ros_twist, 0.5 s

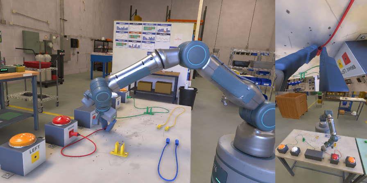R 711 -39 18, 1 -55 -84, 86 -42 28, 12. Base. Camera 546 781 384, 3 -98 -22, -100 -5 7

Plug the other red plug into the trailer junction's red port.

twist: {linear: {x: 0.003, y: -0.001, z: 0.043}, angular: {x: 0.01, y: -0.01, z: 0.68}}
gripper: {position: 0.000}
cmd_vel: {linear: {x: 0.000, y: 0.000}, angular: {z: 0.000}}
